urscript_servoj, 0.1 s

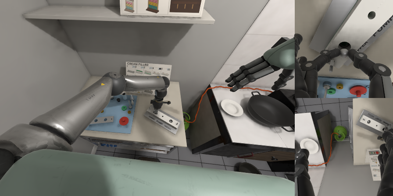R joints 170 47 -146 117 -83 46 47, 409 -344 1360, 0 0 -100, 0 100 0, 126, tips 0 -75 145, 23 74 147, 0 74 147, -23 74 147. L joints 76 -5 -109 57 -72 -4 157, 540 -19 896, 0 9 -100, -100 -4 0, 12, tips 0 16 144, 23 -78 145, 0 -13 146, -23 -79 145. Torso joints 891. Base. Camera 129 5 1609, 60 6 -80, 10 -99 0
servoj([2.9634, 0.8139, -2.5501, 2.0372, -1.4563, 0.7978, 0.8183]) # right
rq_move(0) # right
set_thumb([0.000, -0.075, 0.145]) # right
set_index([0.023, 0.074, 0.147]) # right
set_middle([0.000, 0.074, 0.147]) # right
set_ring([-0.023, 0.074, 0.147]) # right
servoj([1.3342, -0.0811, -1.9056, 0.9979, -1.2600, -0.0742, 2.7318]) # left
rq_move(231) # left
set_thumb([0.000, 0.016, 0.144]) # left
set_index([0.023, -0.078, 0.145]) # left
set_middle([0.000, -0.013, 0.146]) # left
set_ring([-0.023, -0.079, 0.145]) # left
set_torso([0.891])
set_base([0.000, 0.000, 0.0000])

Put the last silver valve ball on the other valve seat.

servoj([2.9627, 0.8130, -2.5495, 2.0368, -1.4559, 0.7981, 0.8191]) # right
servoj([1.3306, -0.0830, -1.9071, 0.9926, -1.2565, -0.0756, 2.7296]) # left
rq_move(255) # left
set_thumb([0.000, 0.009, 0.141]) # left
set_middle([0.000, -0.002, 0.141]) # left
set_base([0.000, 0.000, 0.0002])
